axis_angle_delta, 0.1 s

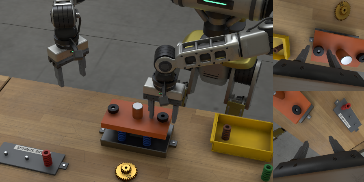R 480 -327 200, 0 0 -100, 91 -42 0, 68. L 448 -42 117, 0 0 -100, 10 -100 0, 58. Base. Camera 1308 252 972, -70 -31 -64, -40 92 -1

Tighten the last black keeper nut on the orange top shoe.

right position: 0.0 0.0 0.0
left rotation: 0.00 0.00 1.00 29.5
